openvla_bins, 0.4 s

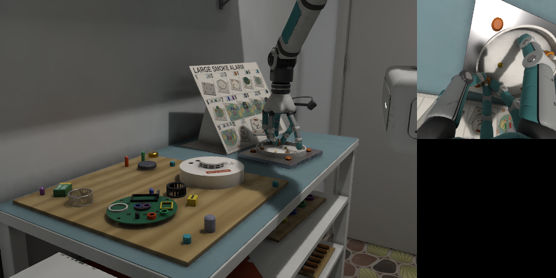R 222 2 1224, -1 97 23, -98 5 -22, 11, tips 0 -14 147, 89 -29 145, 9 11 147, -6 10 146, -89 -29 145. Base. Camera 326, 0 -97 -23

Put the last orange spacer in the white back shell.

128 125 127 128 128 128 30 128 124 128 130 127 127 130 130 128 125 132 129 126 127 127 128 128 128
